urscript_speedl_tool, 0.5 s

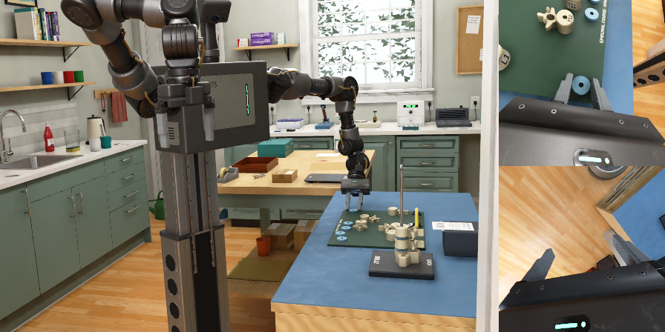R -143 147 1178, 0 100 0, 74 0 67, 110. L 373 553 2016, -22 71 -67, -95 0 31, 34. Base. Camera 577, -1 18 98, 100 5 0

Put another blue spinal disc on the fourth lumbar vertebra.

speedl(in_tool([0.000, 0.000, 0.000, 0.00, 0.00, 0.00]), a=5) # right
rq_move(0) # right
speedl(in_tool([0.124, -0.027, -0.027, 0.00, 0.00, 0.00]), a=5) # left
rq_move(255) # left
set_base([0.000, 0.000, 0.000])
